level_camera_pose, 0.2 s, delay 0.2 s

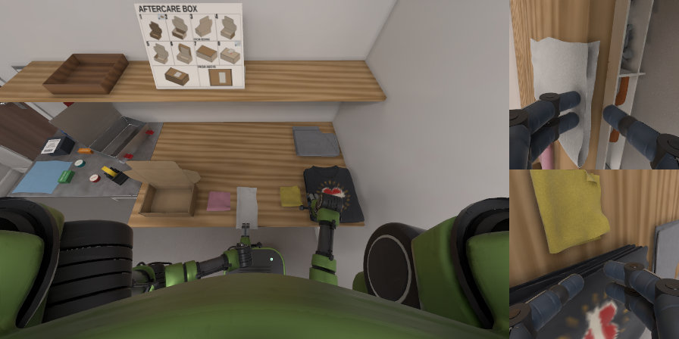R 289 854 304, 0 76 65, 1 -65 76, 20, tips 0 -19 145, 12 18 146, -12 18 146. L -47 980 183, 0 57 82, 0 82 -57, 22, tips 0 17 144, 12 -21 146, -12 -22 146. Base. Head 0 60. Camera 975, 0 87 50, 100 0 0
R572713326500576565501435576020t500500500i500500500m500500500 L488745296500557582500582443022t500500500i500500500m500500500 B500500500 E500500

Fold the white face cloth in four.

R572713326500576564501436576020t500499500m500501500 L488744296500561579500579439023t500504501i500499500 E499500
